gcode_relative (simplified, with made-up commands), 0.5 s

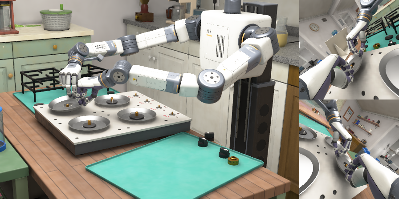R 727 -160 103, 22 32 -92, 58 72 39, 0, tips 14 38 123, 23 52 125, 5 51 123, -10 43 56, -22 42 51. L 727 -57 102, 23 -32 -92, -58 72 -39, 0, tips 15 -36 123, 23 -51 125, 6 -49 123, -10 -43 56, -22 -42 51. Base. Camera 1363 1483 628, -50 -82 -30, -86 52 1

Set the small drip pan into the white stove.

T1 G91 G1 X0.9 Y0.3 Z-11.9
T2 G91 G1 X0.8 Y-0.1 Z-11.5
